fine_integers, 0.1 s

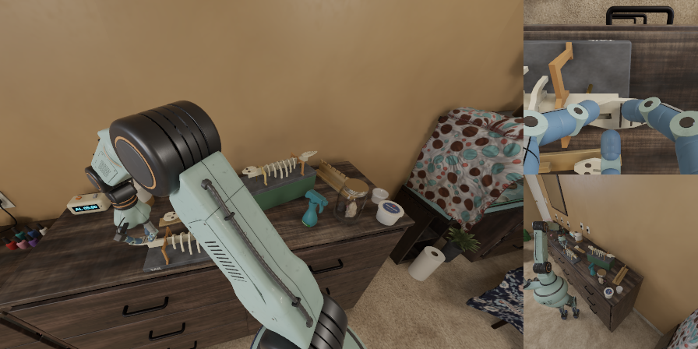R 522 -56 1044, 0 0 -100, 99 14 0, 23, tips 0 -20 147, 17 10 147, -17 10 147. Base. Head -64 36. Camera 8 131 1580, 36 -73 -59, -90 -44 0
52214,-5609,104445,-20574,-23739,15,2310,0,-1979,14654,1712,960,14676,-1671,952,14691,0,0,0,-11161,6277

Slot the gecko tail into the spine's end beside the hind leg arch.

52040,-5971,104486,-20609,-23680,80,1352,0,-1484,14657,1315,740,14680,-1299,727,14695,-14,-10,2,-11158,6279
